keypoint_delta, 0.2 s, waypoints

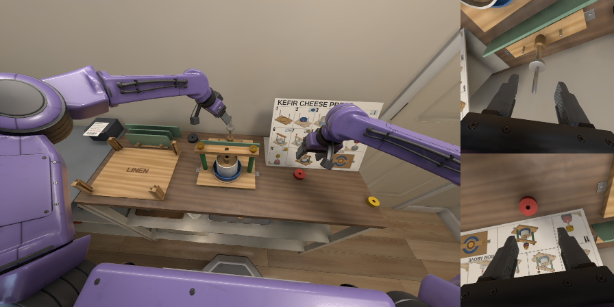R 291 449 356, 2 97 25, -100 -1 10, 61. L -35 404 526, 35 87 36, -72 0 70, 57. Base. Camera 605, 0 78 63, 100 0 0

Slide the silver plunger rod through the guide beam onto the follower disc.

R518551497506499502497500503 L500501500500500501500500501 B500500500
